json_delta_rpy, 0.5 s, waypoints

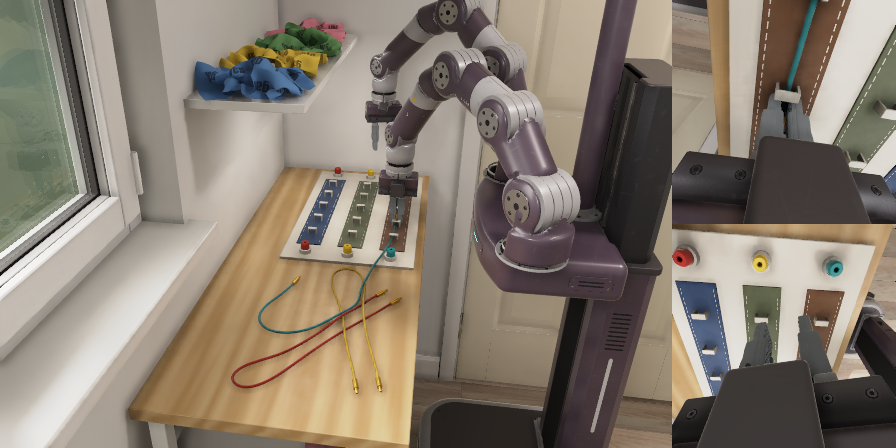R 389 -432 130, 0 0 -100, -97 -24 0, 29. L 327 -185 24, 0 0 -100, 100 -1 0, 8. Base. Camera 271 1200 713, 13 -88 -46, -99 -15 0

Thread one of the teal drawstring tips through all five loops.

{"right": {"position": {"x": -0.3, "y": -0.6, "z": -0.2}}, "left": {"position": {"x": -0.8, "y": -34.5, "z": 0.0}, "rotation": {"roll": 0.4, "pitch": 0.3, "yaw": -0.5}, "grip": 0.00}, "base": {"forward": -0.1, "left": -0.1, "turn_left": 0.0}}
